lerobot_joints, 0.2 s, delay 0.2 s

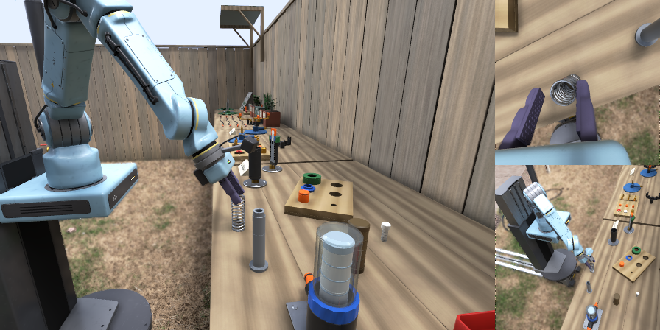R joints 53 40 20 108 8 7 141, 542 -329 84, 51 -12 -85, -22 -98 1, 41. Torso joints 508. Camera 508 -841 304, 11 95 -28, 99 -12 -1
{"j1.pos": 53.1, "j2.pos": 39.6, "j3.pos": 20.3, "j4.pos": 108.3, "j5.pos": 7.8, "j6.pos": 6.5, "j7.pos": 141.4, "grip.pos": 57, "t1.pos": 508.2}

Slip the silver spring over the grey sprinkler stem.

{"j1.pos": 52.9, "j2.pos": 40.5, "j3.pos": 20.3, "j4.pos": 108.5, "j5.pos": 8.3, "j6.pos": 5.2, "j7.pos": 141.4, "grip.pos": 57, "t1.pos": 508.2}
